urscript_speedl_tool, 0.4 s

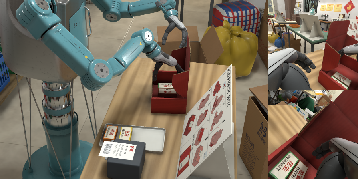R 138 934 1488, 0 100 0, 100 0 -5, 89, tips 15 -5 124, 21 99 125, 5 99 125. L 171 866 1667, -34 71 -62, -87 0 49, 68, tips 15 -5 124, 21 -88 125, 4 -88 125. Base. Camera 1020, 0 55 83, 100 0 0

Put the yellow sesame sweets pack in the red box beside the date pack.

speedl(in_tool([-0.123, -0.153, -0.035, 0.01, -0.01, -0.13]), a=5) # right
rq_move(7) # right
set_thumb([0.001, -0.005, 0.000]) # right
set_index([0.000, 0.005, 0.000]) # right
set_middle([0.000, 0.005, 0.000]) # right
speedl(in_tool([0.000, 0.000, 0.000, 0.00, 0.00, 0.00]), a=5) # left
rq_move(74) # left
set_thumb([0.000, 0.000, 0.000]) # left
set_index([0.000, 0.000, 0.000]) # left
set_middle([0.000, 0.000, 0.000]) # left
set_base([0.000, 0.000, 0.000])
